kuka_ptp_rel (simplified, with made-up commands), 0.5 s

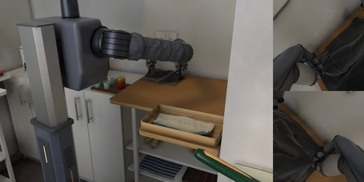R joints 74 24 -81 61 63 -48 21, 728 -129 919, 3 1 -100, 94 34 3, 0, tips 14 40 125, 22 52 126, 4 52 126, -12 47 122, -28 49 109. L joints 79 17 -92 64 52 -55 55, 712 62 919, 2 0 -100, -100 8 -2, 0, tips 16 -44 123, 21 -57 125, 4 -54 125, -13 -51 121, -28 -53 109. Torso joints 723. Base. Camera -648 -871 1421, 73 57 -37, 61 -80 -3

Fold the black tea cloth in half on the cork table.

R: PTP_REL {A1 0.13, A2 0.17, A3 0.06, A4 0.31, A5 0.02, A6 -0.21, A7 0.09}
L: PTP_REL {A1 0.14, A2 0.23, A3 0.07, A4 0.58, A5 -0.06, A6 -0.33, A7 0.22}
